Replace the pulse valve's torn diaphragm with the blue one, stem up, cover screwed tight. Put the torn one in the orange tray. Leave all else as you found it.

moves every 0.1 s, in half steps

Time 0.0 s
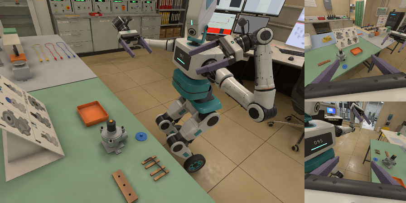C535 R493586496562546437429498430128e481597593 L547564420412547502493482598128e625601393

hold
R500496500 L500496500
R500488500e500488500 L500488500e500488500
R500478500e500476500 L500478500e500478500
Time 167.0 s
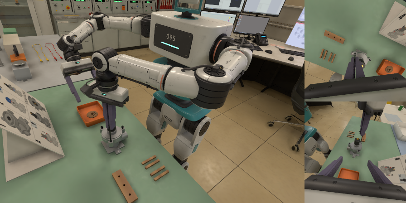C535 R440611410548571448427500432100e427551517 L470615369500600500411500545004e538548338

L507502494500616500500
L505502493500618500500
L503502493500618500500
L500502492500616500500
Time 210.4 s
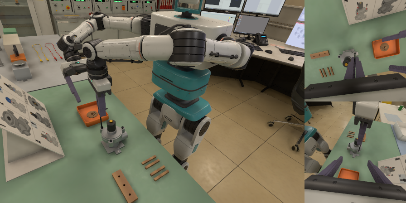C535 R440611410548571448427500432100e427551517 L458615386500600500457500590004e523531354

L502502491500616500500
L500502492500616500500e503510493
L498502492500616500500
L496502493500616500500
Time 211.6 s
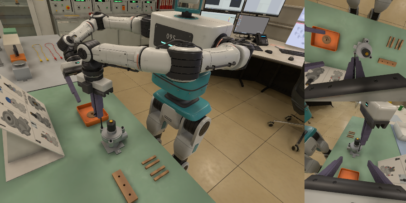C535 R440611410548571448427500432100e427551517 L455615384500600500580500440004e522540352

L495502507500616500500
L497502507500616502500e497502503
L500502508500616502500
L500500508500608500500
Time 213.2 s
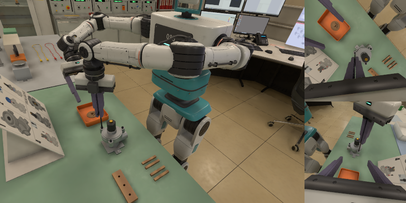C535 R440611410548571448427500432100e427551517 L456614383500600500599500511004e523536352

L507500503500384500500
L505500505500382500500
L506500507500382500500e501482504
L506500507500384500500e503478503
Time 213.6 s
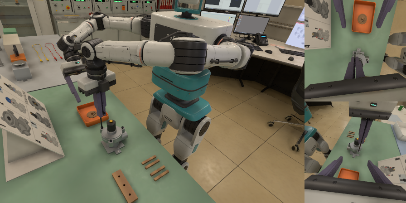C535 R440611410548571448427500432100e427551517 L458614384500600500554500584004e524533352

L502498508500384500500
L500500508502382500500
L497500507500382500500
L498500509500384500500
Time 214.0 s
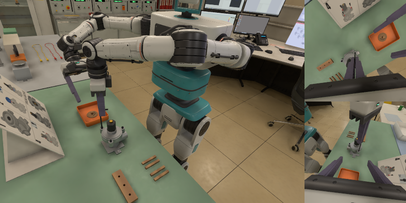C535 R440611410548571448427500432100e426551517 L458614386500600500468500595004e523530353

L495498507500384500500
L495500505500384500500
L493500504500382500500e492480518
L493500504500384500500e492478520
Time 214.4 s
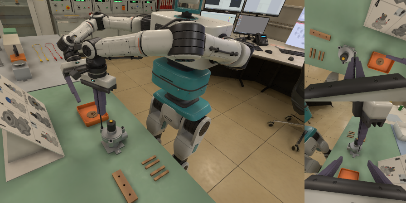C535 R440611410548571448427500432100e427551517 L456614387500600500406500534004e522527356

L494498501500396500500e493484516
L494500499500412500500
L496500499502440500500
L498502498502466500500
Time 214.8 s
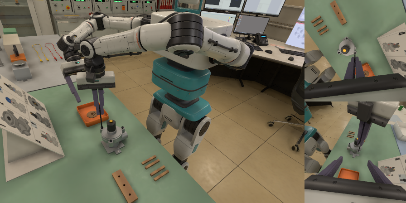C535 R440611410548571448427500432100e426551517 L455614388500600500405500470004e521524359

L500506498500486500500
L500510500
L500508502500500500500
hold
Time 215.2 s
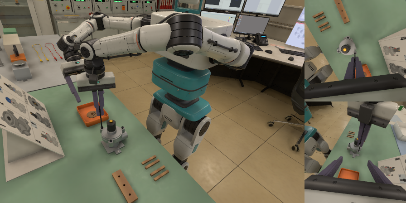C535 R440611410548571448427500432100e427551517 L455615387500600500407500464004e521524359

hold
L504502501500550500500
L506502501500598500500
L508502500500614500500
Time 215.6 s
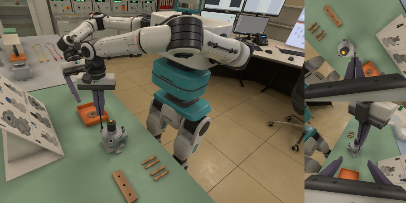C535 R440611410548571448427500432100e426551517 L456615388500600500400500499004e521526358

L508502498500616500500
L507502496500618500500
L507502494500616500500
L505502493502616500500
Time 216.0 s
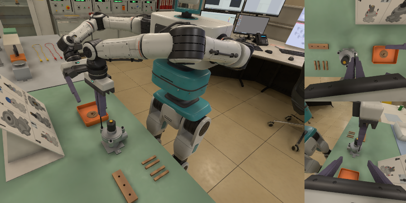C535 R440611410548571448427500432100e427551517 L457615387499600500436500577004e523530354

L504502491500616500500e506512489
L502502491500616500500e503508493
L500502492500616500500
L498502492500616500500
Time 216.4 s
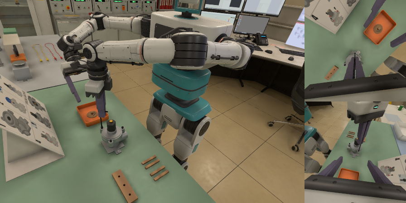C535 R440611410548571448427500432100e427551517 L458615385500600500520500598004e524532352

L496502493500616500500
L494502493500616500500
L493502495498616500500
L493502497498616500500
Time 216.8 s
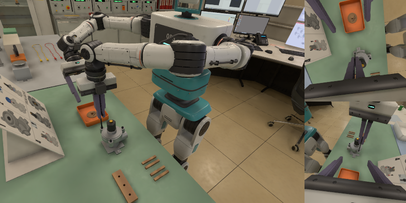C535 R440611410548571448427500432100e427551517 L457615384500600500589500546004e524536351

L491502498500618500500
L492502500500618500500
L492502502500616500500
L493502504500616500500
